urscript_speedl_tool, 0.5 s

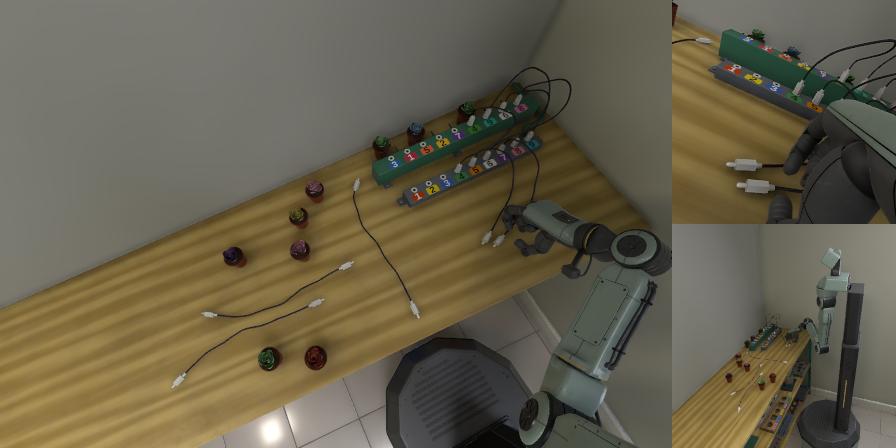R 355 812 277, -26 97 1, -34 -10 93, 13, tips 22 33 128, 23 79 131, 8 53 89, -14 49 79. Base. Camera 840, -10 92 37, 99 11 0

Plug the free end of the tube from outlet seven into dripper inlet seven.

speedl(in_tool([0.020, 0.000, 0.057, 0.05, -0.01, 0.05]), a=5)
rq_move(243)
set_thumb([0.001, 0.011, -0.001])
set_index([0.000, -0.013, 0.000])
set_middle([0.000, 0.000, 0.000])
set_ring([0.000, 0.000, 0.000])
set_base([0.000, 0.000, 0.000])
